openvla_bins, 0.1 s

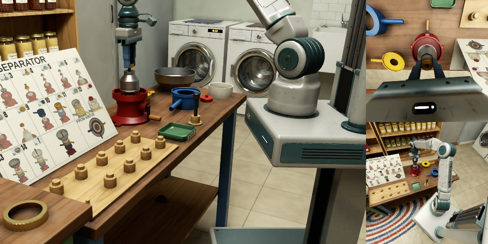R -183 -201 1265, -2 94 34, -31 31 -90, 30. Base. Camera 451, 3 -94 -34

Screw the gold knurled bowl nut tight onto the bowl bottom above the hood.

128 129 128 128 128 128 57 128 128 128
